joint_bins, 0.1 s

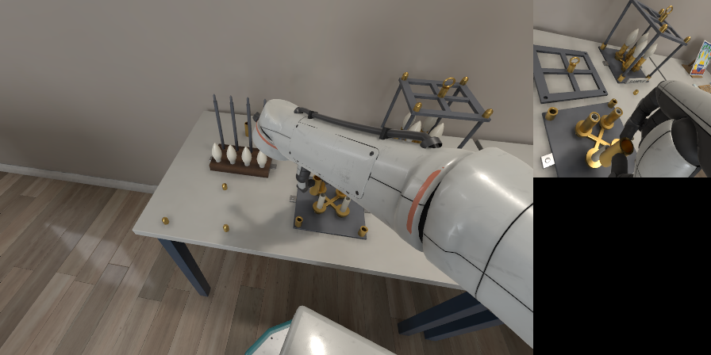R joints -51 -5 119 -65 81 79, 440 252 982, 3 -2 -100, 83 -55 3, 8, tips 24 44 154, 25 85 156, 9 63 90, -14 59 80, -31 59 73. Torso joints 424. Base. Head 27 49. Camera 10 192 1487, 58 29 -76, 45 -89 0

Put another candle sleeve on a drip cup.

132 129 131 129 121 131 0 128 128 128 128 128 128 128 128 128 128 129 128 128 128 128 128 128 128 128 128 128
